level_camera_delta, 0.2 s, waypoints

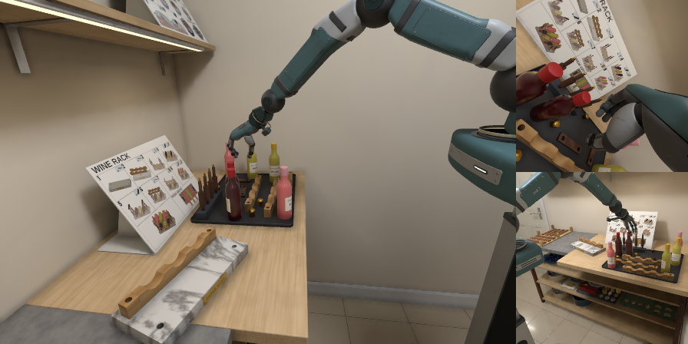R -68 257 917, 0 94 33, -98 -7 20, 35, tips 15 22 124, 21 71 125, 4 72 125. Base. Camera 462, -1 34 94, 100 4 0

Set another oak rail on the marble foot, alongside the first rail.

R517529548509497495499t500500500i500500500m500499500 B500500500
